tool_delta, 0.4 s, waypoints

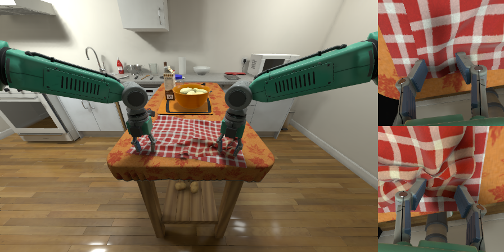R 149 334 363, 0 100 0, 90 0 -44, 45. L -173 341 381, -1 100 0, 100 1 -3, 45. Base. Head 0 32. Camera 1254, 0 53 85, 100 0 0

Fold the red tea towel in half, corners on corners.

R500500503 L500500501 B500500500 E501500
